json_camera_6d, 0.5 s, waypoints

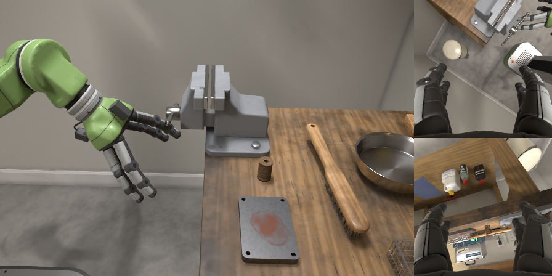R -93 42 646, 67 61 43, 22 -71 67, 126, tips 18 -74 147, 18 74 147, -18 67 149, -18 -74 147. L -41 -355 757, 11 89 43, -83 32 -45, 126, tips 18 74 147, 18 -74 147, -18 -74 147, -18 74 147. Camera 1330, 1 -81 -59
{"right": {"position": [-0.093, 0.042, 0.646], "rotation": [-0.711, 0.353, 0.608, 0.222, -0.708, 0.671], "gripper": 0.126, "thumb": [0.018, -0.074, 0.147], "index": [0.018, 0.074, 0.147], "middle": [-0.018, 0.067, 0.149], "ring": [-0.018, -0.074, 0.147]}, "left": {"position": [-0.041, -0.355, 0.757], "rotation": [0.539, 0.310, -0.783, -0.834, 0.323, -0.447], "gripper": 0.126, "thumb": [0.018, 0.074, 0.147], "index": [0.018, -0.074, 0.147], "middle": [-0.018, -0.074, 0.147], "ring": [-0.018, 0.074, 0.147]}}

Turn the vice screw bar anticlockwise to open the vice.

{"right": {"position": [-0.099, -0.050, 0.686], "rotation": [-0.706, 0.330, 0.626, 0.244, -0.717, 0.653], "gripper": 0.126, "thumb": [0.018, -0.074, 0.147], "index": [0.018, 0.075, 0.147], "middle": [-0.018, 0.069, 0.149], "ring": [-0.018, -0.074, 0.147]}, "left": {"position": [-0.041, -0.355, 0.757], "rotation": [0.541, 0.310, -0.782, -0.833, 0.324, -0.448], "gripper": 0.126, "thumb": [0.018, 0.074, 0.147], "index": [0.018, -0.074, 0.147], "middle": [-0.018, -0.074, 0.147], "ring": [-0.018, 0.074, 0.147]}}
